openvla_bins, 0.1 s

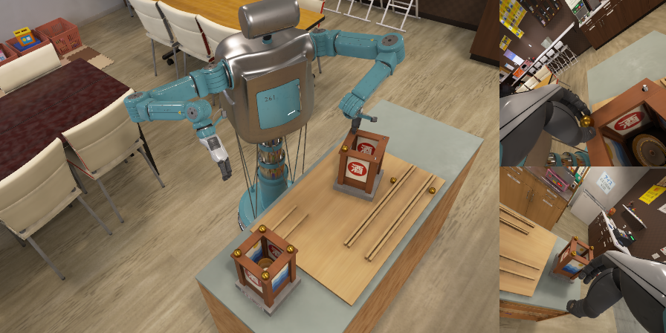R -91 12 1304, 10 68 72, 42 63 -65, 46, tips 15 16 124, 21 77 125, 5 77 125. L 426 -155 1533, 10 69 72, -33 71 -63, 22, tips 16 -28 124, 24 -65 125, 6 -66 125. Base. Camera 2101, -10 -68 -73

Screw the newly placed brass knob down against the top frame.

128 128 128 128 128 128 122 128 128 128 128 128 128 128 128 128 128 128 128 124 99 97 82 128 129 128 128 126 128 128 127 128 128 128 128
